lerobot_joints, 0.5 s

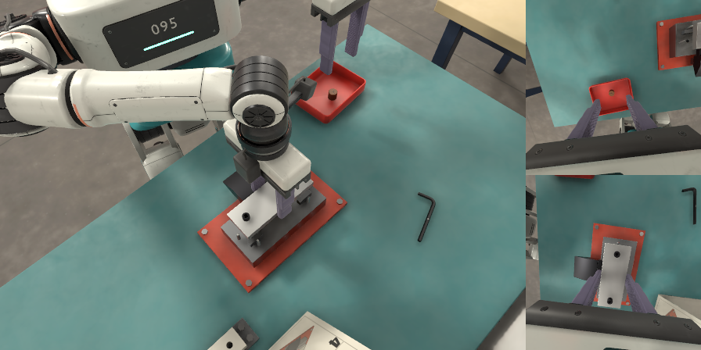R joints 115 -1 -101 63 -62 91 -43, 488 42 91, 0 0 -100, 96 26 0, 56. L joints 143 70 -108 127 -56 105 -106, 294 289 131, 0 -1 -100, 27 -96 1, 61. Torso joints 261. Base. Camera 750 -60 655, -47 17 -87, 43 90 -6
{"right_j1.pos": 115.1, "right_j2.pos": -1.1, "right_j3.pos": -101.3, "right_j4.pos": 63.3, "right_j5.pos": -62.4, "right_j6.pos": 91.3, "right_j7.pos": -43.0, "right_grip.pos": 44, "left_j1.pos": 143.2, "left_j2.pos": 70.2, "left_j3.pos": -108.0, "left_j4.pos": 126.9, "left_j5.pos": -56.3, "left_j6.pos": 104.8, "left_j7.pos": -106.1, "left_grip.pos": 47, "t1.pos": 261.1, "forward.pos": 0.0, "left.pos": 0.0, "turn_left.pos": 0.0}

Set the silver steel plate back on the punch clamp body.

{"right_j1.pos": 113.6, "right_j2.pos": -0.5, "right_j3.pos": -102.1, "right_j4.pos": 65.3, "right_j5.pos": -63.5, "right_j6.pos": 89.4, "right_j7.pos": -42.2, "right_grip.pos": 36, "left_j1.pos": 143.2, "left_j2.pos": 70.3, "left_j3.pos": -107.9, "left_j4.pos": 127.0, "left_j5.pos": -56.3, "left_j6.pos": 104.8, "left_j7.pos": -106.0, "left_grip.pos": 47, "t1.pos": 261.4, "forward.pos": 0.2, "left.pos": 0.0, "turn_left.pos": 0.0}
